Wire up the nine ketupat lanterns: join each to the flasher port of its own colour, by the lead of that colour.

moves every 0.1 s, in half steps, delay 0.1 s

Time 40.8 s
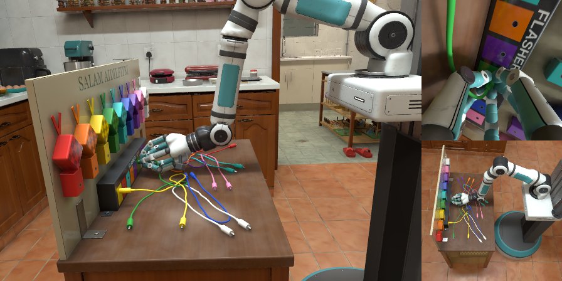C517 R446586487406533501474424559005t500488646i510496646m506508645r493508646l489496646e532467484

R490500501t500531474i459514457m476467459r526465456l540513459
R502498501t500521484i470510473m482476475r520474472l529510474
R506496500t500502496i494502493m497496494r504495492l506502493
R509496501t500489500i511497500m508510501r493510499l490497500
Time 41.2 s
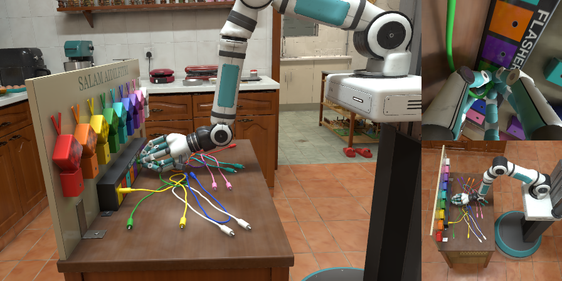C517 R446586487405533501474424559006t500488646i510496646m506508645r493508646l488496646e532467484

R511496501t500487501i514496501m509512502r492513501l488496501
Rt500487502i515496502m510513503r491514502l487496502
Rt500494502i508498502m505507502r496507502l493498502
Rt500498501i502499501m501502501r499501501l498499501
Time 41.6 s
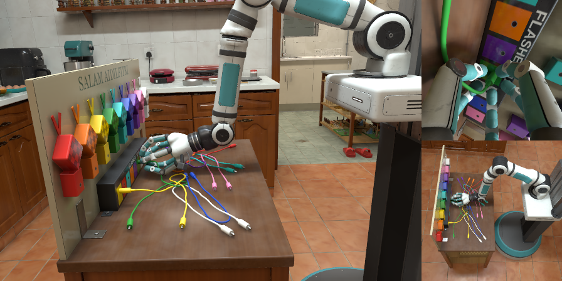C517 R447585486406533501474424559034t500474646i524493646m515520647r485520646l477492646e532466484

Ri499500500m499499500
R504498501t500501500
R508496500t500502500
R517490501499500498500
